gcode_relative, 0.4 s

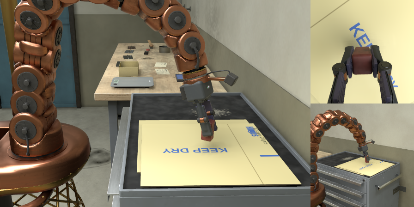R 561 -148 69, 28 -16 -95, -50 -87 0, 25. Camera 393 -923 419, 3 94 -34, 100 -3 0

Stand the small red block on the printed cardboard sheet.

G91 G1 X0.9 Y-2.4 Z-11.6 A0.1 B-0.3 C0.3 S0.4
